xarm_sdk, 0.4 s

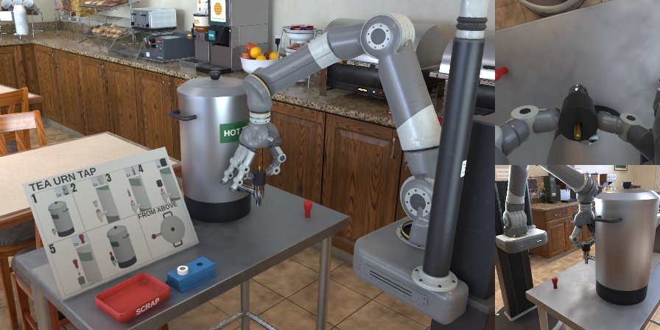R 572 107 172, 0 0 -100, 18 98 0, 35, tips 0 -30 158, 30 102 174, 0 29 160, -30 102 174. Camera -553 1044 759, 73 -58 -35, -62 -78 0
arm.set_servo_cartesian([572.4, 107.2, 172.3, -179.9, 0.3, 169.5])
arm.set_gripper_position(197)
arm.move_thumb(0.0, -29.7, 157.7)
arm.move_index(30.3, 101.8, 174.1)
arm.move_middle(0.0, 28.9, 159.7)
arm.move_ring(-30.3, 101.8, 174.1)

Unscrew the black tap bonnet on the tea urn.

arm.set_servo_cartesian([571.9, 108.3, 174.3, -179.9, 0.3, 216.7])
arm.set_gripper_position(114)
arm.move_thumb(0.0, -16.9, 152.4)
arm.move_index(30.3, 107.8, 171.1)
arm.move_middle(0.0, 10.8, 151.6)
arm.move_ring(-30.3, 107.8, 171.1)
